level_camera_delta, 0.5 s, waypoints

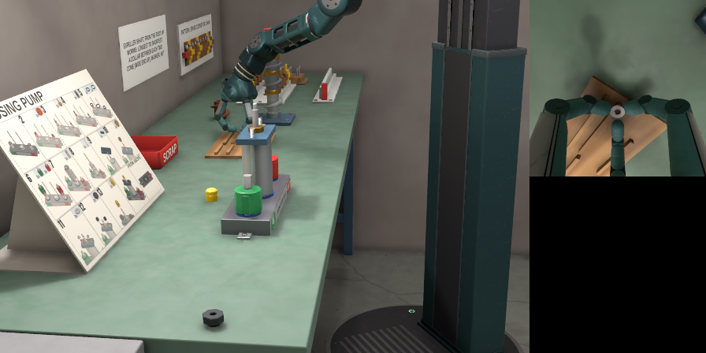R -80 463 1935, 0 100 1, 100 0 -4, 23, tips 0 -20 136, 17 10 137, -18 10 137. Base. Camera 477, -1 29 96, 100 3 0

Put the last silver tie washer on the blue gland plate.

R500499500500500500477t500506500i494497499m507496500 B500500500
